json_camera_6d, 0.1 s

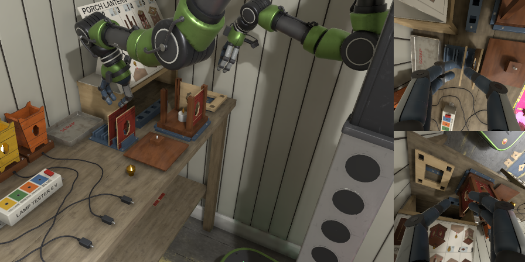R 90 -238 1199, -39 78 49, 7 55 -83, 33, tips 0 -25 145, 12 25 147, -12 24 146. L -254 -95 1052, -17 68 72, 90 41 -17, 16, tips 0 17 146, 12 -16 146, -12 -16 147. Base. Camera 668, 6 -83 -55
{"right": {"position": [0.090, -0.238, 1.199], "rotation": [0.917, 0.293, 0.270, 0.068, 0.553, -0.831], "gripper": 0.033, "thumb": [0.000, -0.025, 0.145], "index": [0.012, 0.025, 0.147], "middle": [-0.012, 0.024, 0.146]}, "left": {"position": [-0.254, -0.095, 1.052], "rotation": [0.412, -0.613, 0.674, 0.895, 0.411, -0.174], "gripper": 0.016, "thumb": [0.000, 0.017, 0.146], "index": [0.012, -0.016, 0.146], "middle": [-0.012, -0.016, 0.147]}, "base": [0.000, 0.000, 0.000]}

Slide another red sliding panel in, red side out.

{"right": {"position": [0.090, -0.238, 1.199], "rotation": [0.917, 0.294, 0.270, 0.068, 0.552, -0.831], "gripper": 0.033, "thumb": [0.000, -0.026, 0.145], "index": [0.012, 0.026, 0.146], "middle": [-0.012, 0.025, 0.146]}, "left": {"position": [-0.255, -0.093, 1.052], "rotation": [0.426, -0.604, 0.674, 0.889, 0.417, -0.188], "gripper": 0.016, "thumb": [0.000, 0.017, 0.146], "index": [0.012, -0.015, 0.146], "middle": [-0.012, -0.015, 0.147]}, "base": [0.000, 0.000, 0.000]}
